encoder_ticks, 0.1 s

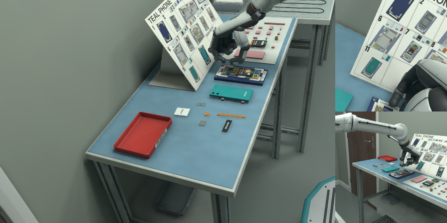R joints 11 -1 100 2 54 -24, 634 -31 46, 2 18 -98, 100 -10 0, 2, tips 25 49 155, 26 84 156, 9 61 105, -14 57 94, -30 56 84. Torso joints 281. Base. Camera 300 975 710, 41 -66 -63, -90 -41 -15
2173,2033,3184,2070,2657,1780,2,25,49,155,26,84,156,9,61,105,-14,57,94,-30,56,84,281,0,0,2048

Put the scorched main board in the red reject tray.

2204,2045,3194,2097,2644,1737,3,25,49,155,26,84,156,9,61,105,-14,57,94,-30,55,84,281,0,0,2048
